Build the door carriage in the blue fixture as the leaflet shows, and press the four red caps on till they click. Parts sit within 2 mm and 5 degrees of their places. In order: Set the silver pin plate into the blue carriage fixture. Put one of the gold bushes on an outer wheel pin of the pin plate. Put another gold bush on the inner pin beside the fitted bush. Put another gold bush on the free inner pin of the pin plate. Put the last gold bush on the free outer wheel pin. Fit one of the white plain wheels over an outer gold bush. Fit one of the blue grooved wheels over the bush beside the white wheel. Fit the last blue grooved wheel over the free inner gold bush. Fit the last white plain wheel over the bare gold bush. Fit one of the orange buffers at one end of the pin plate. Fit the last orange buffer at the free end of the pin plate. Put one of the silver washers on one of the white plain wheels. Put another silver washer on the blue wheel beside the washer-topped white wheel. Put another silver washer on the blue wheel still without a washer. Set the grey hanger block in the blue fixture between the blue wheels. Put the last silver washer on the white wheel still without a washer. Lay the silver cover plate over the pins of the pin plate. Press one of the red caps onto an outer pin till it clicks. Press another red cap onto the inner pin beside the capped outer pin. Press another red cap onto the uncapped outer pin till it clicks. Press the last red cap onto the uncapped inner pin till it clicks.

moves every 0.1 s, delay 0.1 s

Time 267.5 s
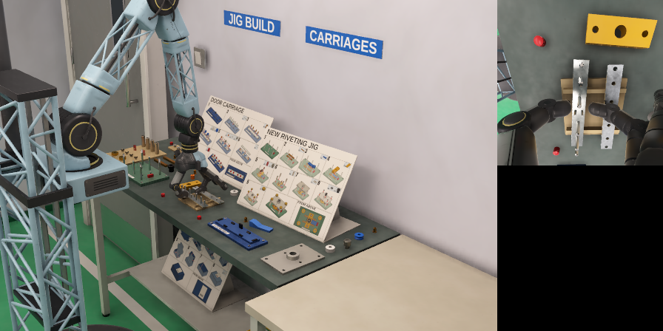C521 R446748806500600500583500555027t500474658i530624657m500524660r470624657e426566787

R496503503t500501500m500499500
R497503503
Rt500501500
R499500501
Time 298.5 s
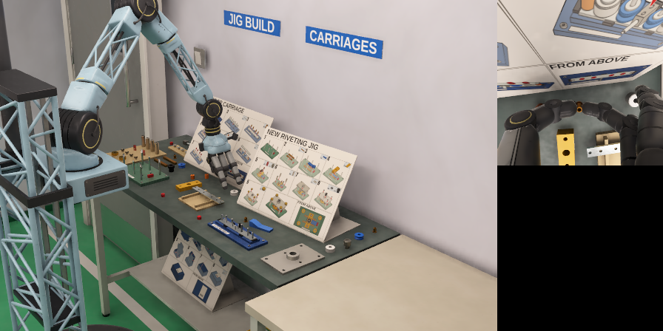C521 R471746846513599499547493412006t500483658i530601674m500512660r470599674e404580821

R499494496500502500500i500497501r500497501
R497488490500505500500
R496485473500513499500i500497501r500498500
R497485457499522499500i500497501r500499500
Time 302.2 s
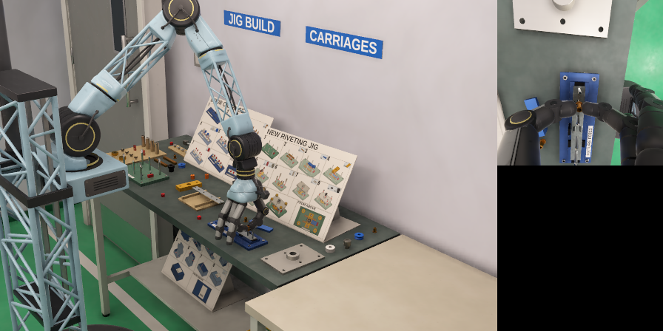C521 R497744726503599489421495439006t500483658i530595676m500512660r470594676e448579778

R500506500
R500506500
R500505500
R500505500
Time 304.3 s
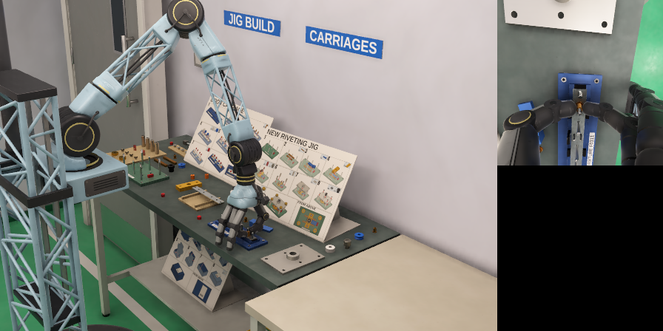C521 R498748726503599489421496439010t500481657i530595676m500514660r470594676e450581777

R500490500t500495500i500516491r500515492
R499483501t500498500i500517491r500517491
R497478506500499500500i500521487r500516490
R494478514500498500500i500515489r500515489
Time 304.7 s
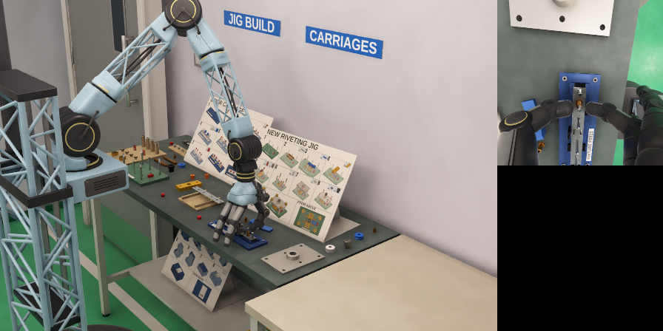C521 R497742727503599489421496438019t500477657i530613666m500519660r470612667e446577778

R486483530500494501500i500510492r500512491
R479488547500491501500i500505495r500508493
R475493558500489501500i500503497r500504496
R473495562500488501500
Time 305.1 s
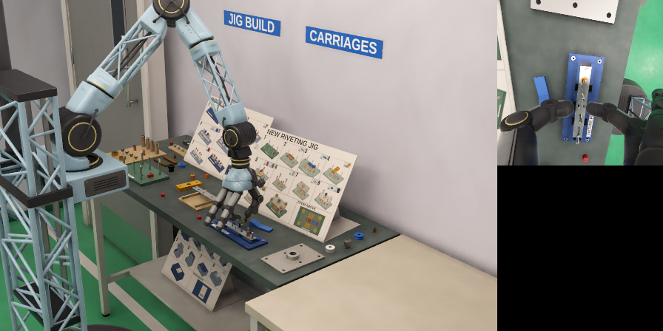C521 R490736745504599490429495430019t500478657i530623658m500520660r470623658e433571787

R472498563500487501500
R472499563500487501500
R472500563501488501500r500501500
R472500564501488501500
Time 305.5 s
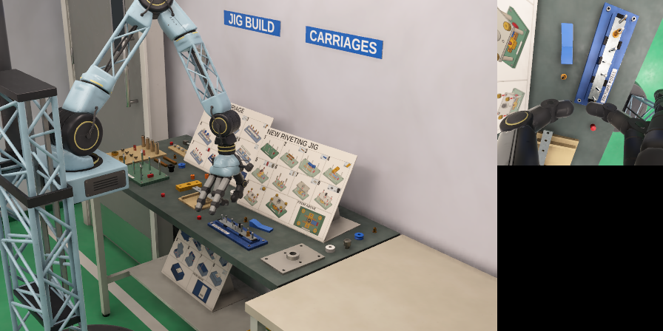C521 R480735768505599490441494419019t500478657i530624657m500520660r470624657e418568799

R472500563501487501500
R472501563501487501500
R473501563501488501500
R473501563501488501500
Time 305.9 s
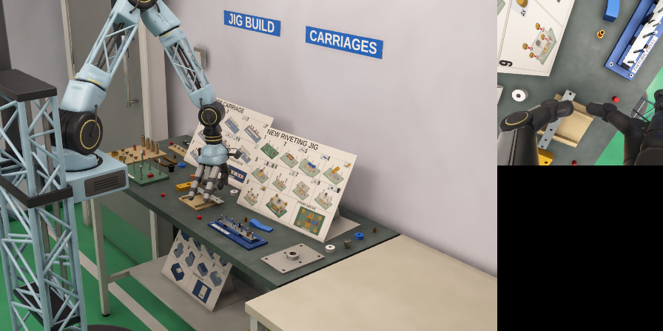C521 R468736795505600492457495410019t500478657i530624657m500520660r470625657e403568809

R472501564501487501500
R472501563501487501500
R473501563501487501500
R473502563500487501500
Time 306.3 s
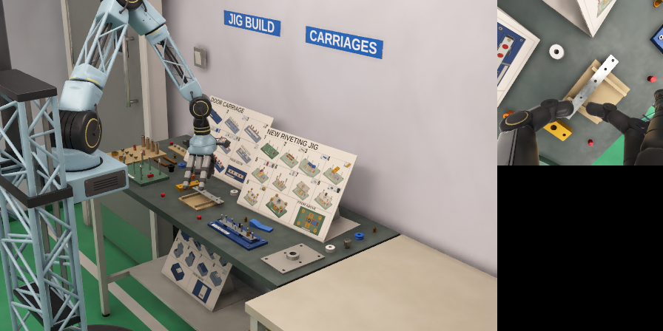C521 R455736825506600493477495403019t500478657i530624657m500520660r470625657e389570818

R473502563500488501500
R472502563501488501500
R473502562501488501500
R473502562501487501500
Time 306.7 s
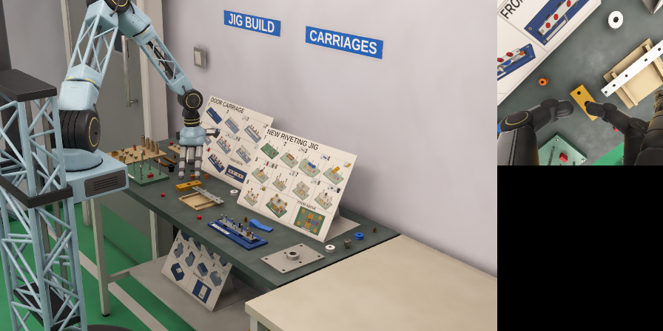C521 R444737852505600494495494400019t500478657i530624657m500520660r470625657e377576826

R473502563501487501500
R474502563501487501500
R474503563501488501500
R473503563501488501500
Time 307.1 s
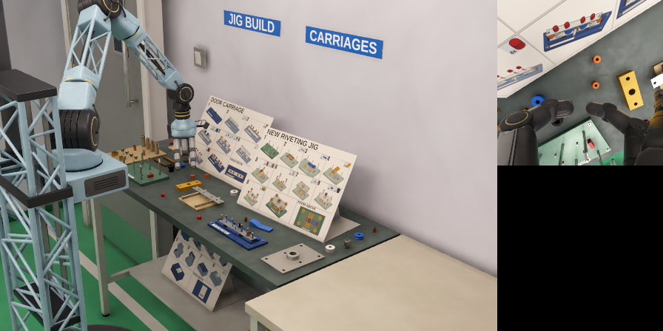C521 R434738875505600494511494401019t500478657i530624657m500520660r470625657e368583833

R474503563501487501500
R475505562500487502500
R479507557500489502500
R483509550500491502500
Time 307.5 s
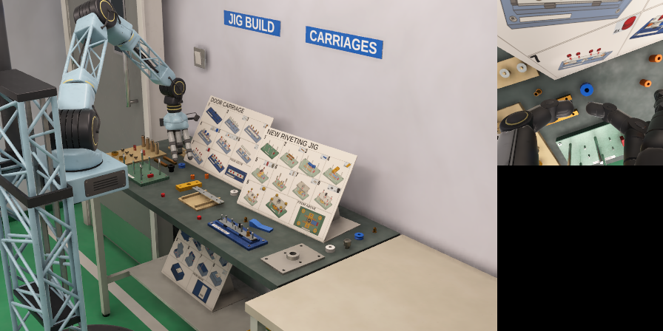C521 R423740902504600494530493405019t500478657i530624657m500520660r470625657e364594841

R488510538501493502500
R493512526501495502500
R498513513
R500512504
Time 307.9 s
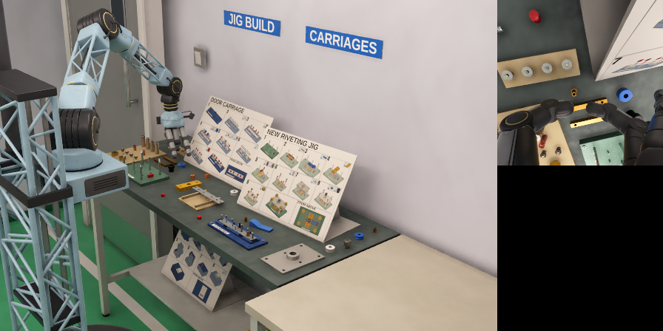C521 R419745917502600494538494408019t500478657i530624657m500520660r470625657e365603847

R500507500
R500503499
hold
hold
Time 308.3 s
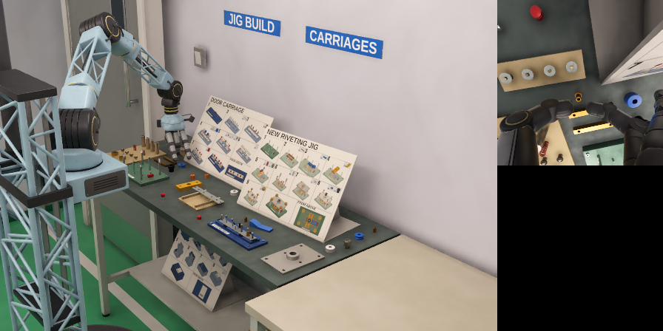C521 R419747917502600495538495408019t500478657i530624657m500520660r470625657e366604847

R501504501501501498500
R502509503501503495500
R502513502501503496500
R501513501
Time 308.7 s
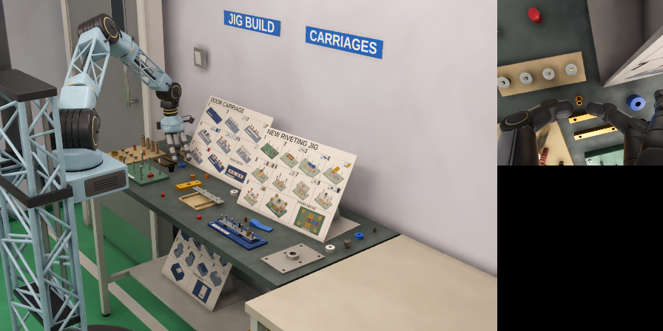C521 R419752918506600496535494407019t500478657i530624657m500520660r470625657e363607848

R502510500
R500507500
R500503500500500499500
Rt500500501
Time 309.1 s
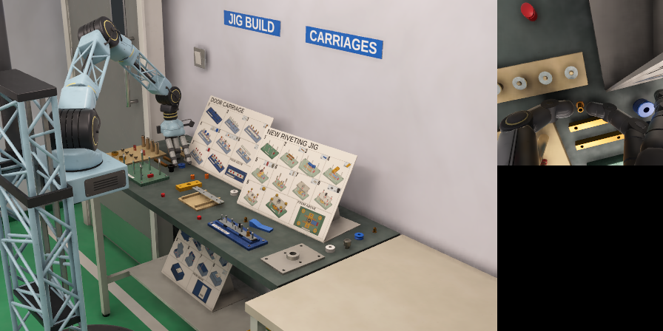C521 R420754918507600496535494407018t500478657i530624657m500520660r470625657e363609849

hold
hold
R500500499t500503501m500496500
R500499499t500504501m500495500
Rt500504500m500495500
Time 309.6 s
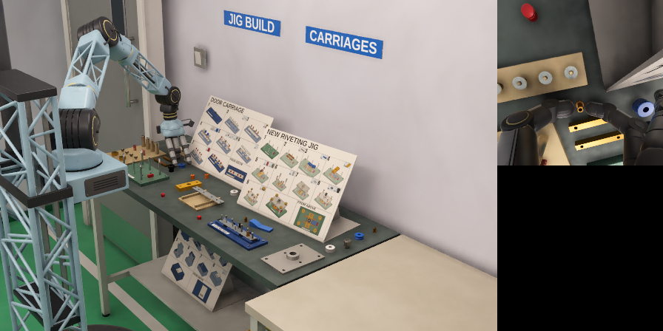C521 R420754918507600496535494407014t500480658i530624657m500517660r470625657e363609849

R500499500t500504500m500495500
Rt500504500m500495500
Rm500495500
Rt500500499i500500501m500498498
